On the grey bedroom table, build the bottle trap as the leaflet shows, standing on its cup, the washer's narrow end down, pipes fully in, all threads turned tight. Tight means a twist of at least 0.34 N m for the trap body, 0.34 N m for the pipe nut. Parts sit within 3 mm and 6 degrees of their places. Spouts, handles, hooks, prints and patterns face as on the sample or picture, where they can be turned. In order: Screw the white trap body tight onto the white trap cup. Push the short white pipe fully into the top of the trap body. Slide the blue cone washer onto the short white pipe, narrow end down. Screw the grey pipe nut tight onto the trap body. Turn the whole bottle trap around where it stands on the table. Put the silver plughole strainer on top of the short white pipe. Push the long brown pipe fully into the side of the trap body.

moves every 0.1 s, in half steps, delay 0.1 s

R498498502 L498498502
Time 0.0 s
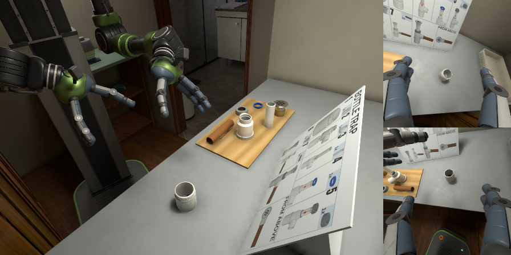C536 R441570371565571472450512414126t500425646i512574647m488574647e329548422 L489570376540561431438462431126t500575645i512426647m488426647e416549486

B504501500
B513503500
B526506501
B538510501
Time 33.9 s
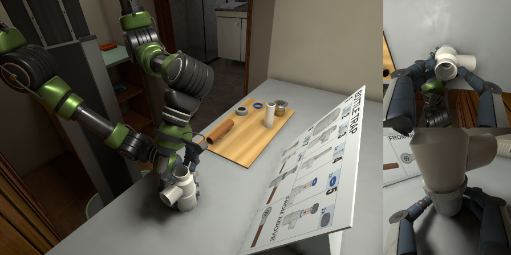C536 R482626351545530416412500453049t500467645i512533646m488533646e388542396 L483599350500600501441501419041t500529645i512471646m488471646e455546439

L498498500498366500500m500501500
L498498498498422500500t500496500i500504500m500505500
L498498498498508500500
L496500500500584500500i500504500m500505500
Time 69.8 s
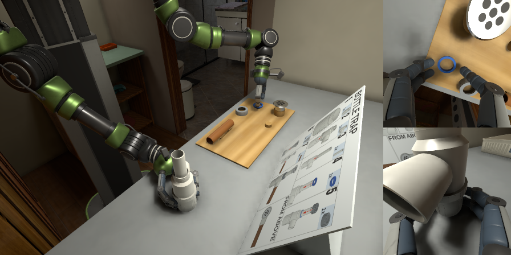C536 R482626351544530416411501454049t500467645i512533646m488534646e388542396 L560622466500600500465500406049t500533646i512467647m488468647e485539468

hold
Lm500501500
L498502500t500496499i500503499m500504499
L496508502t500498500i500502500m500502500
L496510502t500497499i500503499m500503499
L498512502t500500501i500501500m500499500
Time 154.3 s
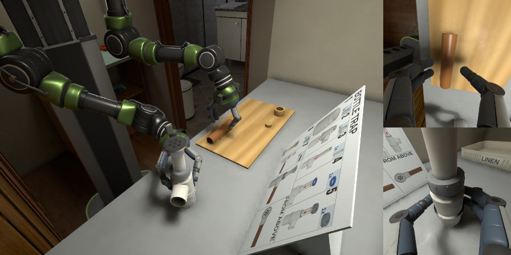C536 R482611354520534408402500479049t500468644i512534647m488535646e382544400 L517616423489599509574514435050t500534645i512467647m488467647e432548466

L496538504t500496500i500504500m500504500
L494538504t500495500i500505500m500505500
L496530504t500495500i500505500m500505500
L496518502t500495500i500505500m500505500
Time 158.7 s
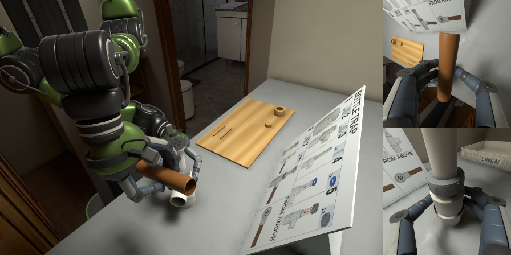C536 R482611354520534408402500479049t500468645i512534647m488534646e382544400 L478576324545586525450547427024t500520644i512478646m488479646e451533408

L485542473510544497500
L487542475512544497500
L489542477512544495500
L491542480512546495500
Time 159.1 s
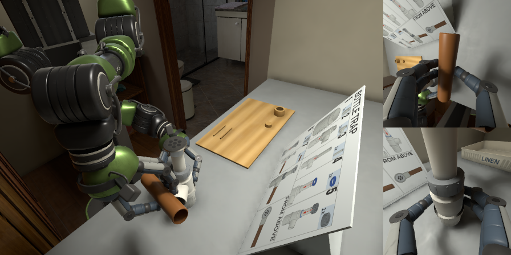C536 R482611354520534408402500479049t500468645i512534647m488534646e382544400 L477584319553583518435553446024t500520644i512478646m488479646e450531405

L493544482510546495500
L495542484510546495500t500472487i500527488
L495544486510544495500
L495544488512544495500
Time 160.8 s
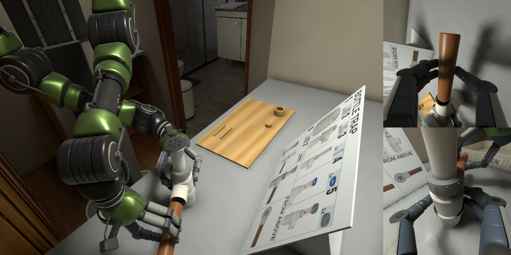C536 R482611354520534408402500479049t500468645i512534647m488534646e382544400 L476610315563577491424564511024t500520644i512479646m488479646e448528400

L503500514
hold
hold
hold
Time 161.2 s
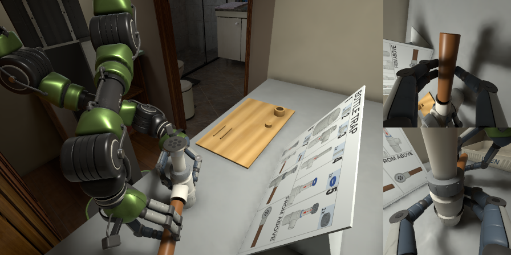C536 R482611354520534408402500479049t500468645i512534647m488534646e382544400 L476610317563577491424564511024t500520644i512479646m488479646e448529402

hold
hold
L500498502
hold
L502498504
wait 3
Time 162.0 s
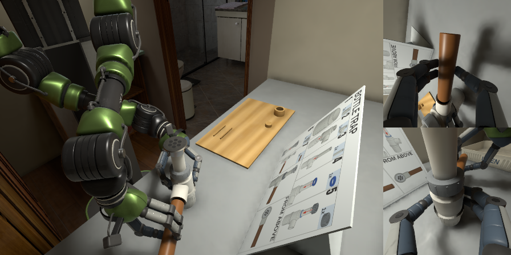C536 R482611354520534408402500479049t500468645i512534647m488534646e382544400 L476610317563577491424564511024t500520644i512479646m488479646e448529403

L500500500502498500500
L502502502502496500500
L502502506t500473487m500527488
L501502514
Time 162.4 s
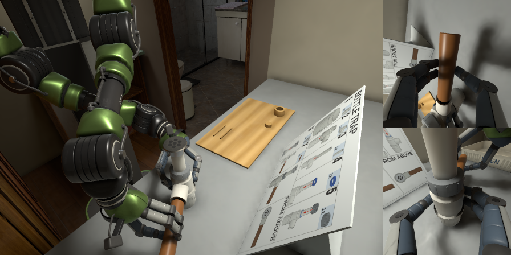C536 R482611354520534408402500479049t500468645i512534647m488534646e382544400 L477610317563577492424564510024t500520644i512479646m488479646e449529402

L501500520
L503498524
L503498526
L502500530
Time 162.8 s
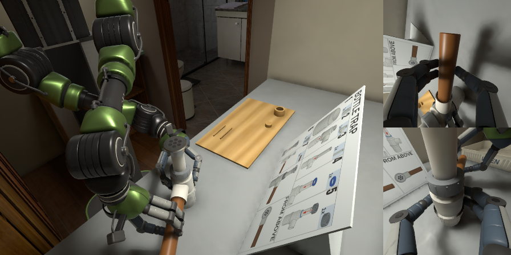C536 R482611354520534408402500479049t500468645i512534646m488534646e382544400 L477610320563577492424564510024t500521644i512479646m488479646e449531404

L502500532
L502500534
L504500536
L502502536
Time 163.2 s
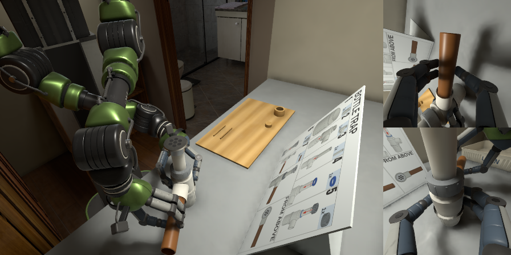C536 R482611354520534408402500479049t500467644i512533646m488534646e382544400 L478610325563577492424564510024t500521644i512479646m488479646e449535411

L502502532
L501502526
L501500518
hold
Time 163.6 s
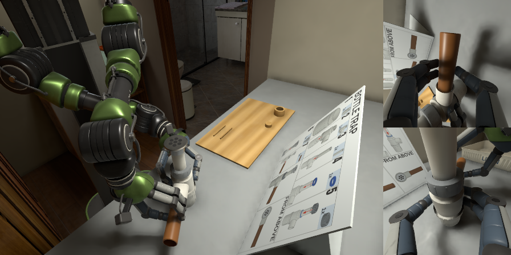C536 R482611355520534408402500478049t500467644i512533646m488534646e382544400 L478610328563577492424564510024t500521644i512479646m488479646e448537415

hold
L499502510
hold
L499502512
L499502514
R496500492 L501502518
Rt500532490i500474493 L501502520
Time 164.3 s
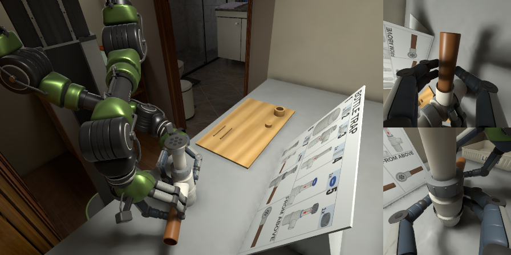C536 R482611355520534408402500478049t500467644i512533646m488533646e382544400 L478610329563577492424564510024t500521644i512479646m488479646e448538416

L501504522
L501504522
L501506520504498498500t500470485i500525490m500524490
Rt500534487m500474493
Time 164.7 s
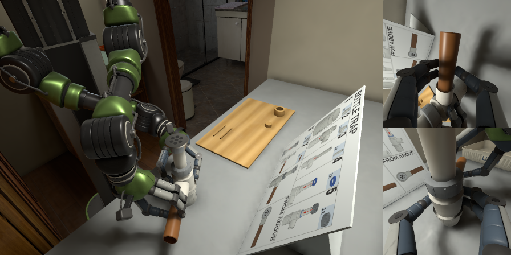C536 R482611355521534408402500478049t500466645i512532646m488533645e382544400 L478610329563577491424564510024t500521644i512479646m488479646e448538417

hold
hold
L499504512
L498504506
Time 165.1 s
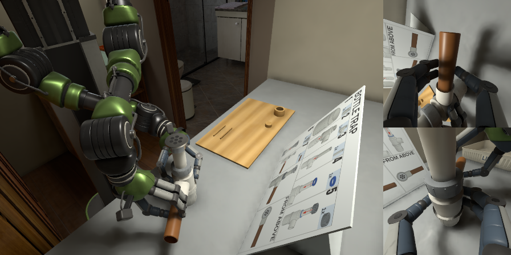C536 R482611355521534408402500478049t500466644i512532646m488533645e382544400 L479610329564577492424564510024t500521644i512479646m488479646e448538417

L498504500
L496504496t500477490i500519493m500519493
L496502498502496500500t500492497i500507498m500507498
Rt500526493i500480496m500480496 Lt500501500i500499500m500499500
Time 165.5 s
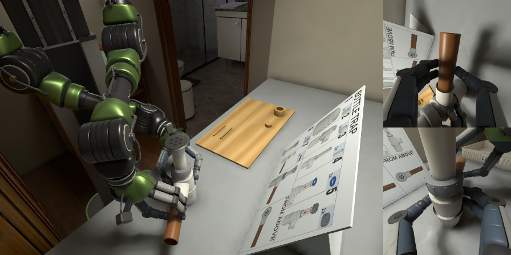C536 R482611355520534408402500478049t500466644i512532646m488533646e382544400 L478610328564577493424564510025t500521644i512479646m488479646e448537415

R496500494500498500500t500509498i500493499m500493499 L498500504500496500500t500502500i500498500m500498500
R496500496500496500500t500499500i500501500m500501500 L498500506t500503500i500497500m500497500
Rt500498500i500502500m500502500 L492492506500498500500t500504500i500496500m500497500
Rt500497500i500503500m500503500 L482478503t500513501i500487500m500488500
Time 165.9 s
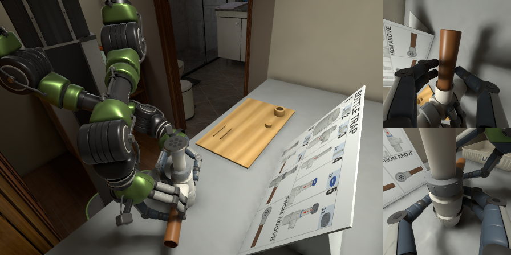C536 R482611354521534408403500477053t500464644i512534646m488534646e381544400 L478610328564577494424564509031t500524644i512476646m488476646e448537414

R498496506500498498500t500497500i500503500m500504500 L464458500i500489500
R495492516t500489501i500511500m500511500 L450442497
R490484536 L440430489m500496500
R485478553t500493501m500507501 L437430479
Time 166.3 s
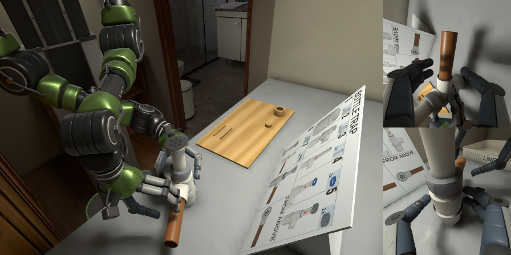C536 R482611355522534409403500476066t500458645i512540646m488541646e380545400 L472603328564577494424564508053t500536645i512465646m488465646e447538416

R480472573 L449442475
R480468585 L463460480
R480468585 L480478491
R482472575
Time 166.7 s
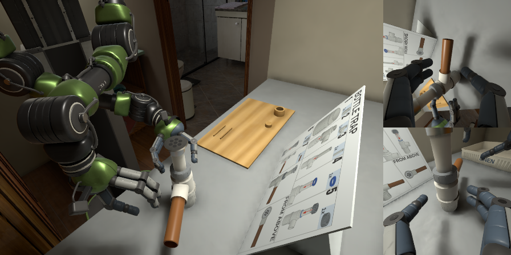C536 R479606367523534409403501476075t500453645i512546646m488546647e374546402 L464594324564577494424564508054t500536645i512465646m488465646e444536413

R487478555
R490486536
R495492520
hold
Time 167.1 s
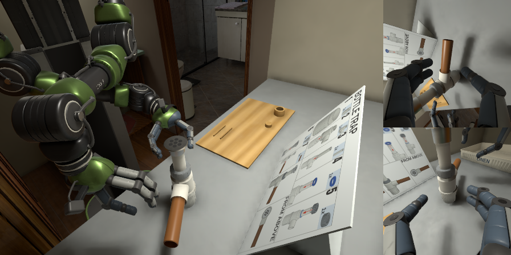C536 R476603376523534409403501476076t500453645i512546646m488546647e371547404 L464594324564577494424564508054t500536645i512465646m488465646e443536412

hold
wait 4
R502500502
hold
hold
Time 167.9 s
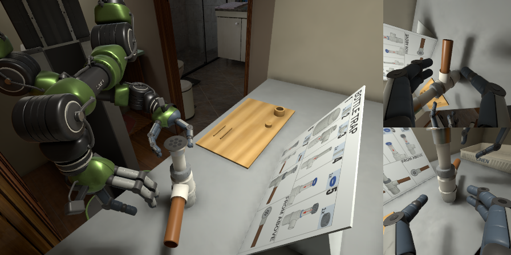C536 R476602377522534409403501476076t500453645i512546646m488546647e371547404 L464594324564577494424564508054t500536645i512465646m488465646e443536412

hold
R498498502
hold
hold
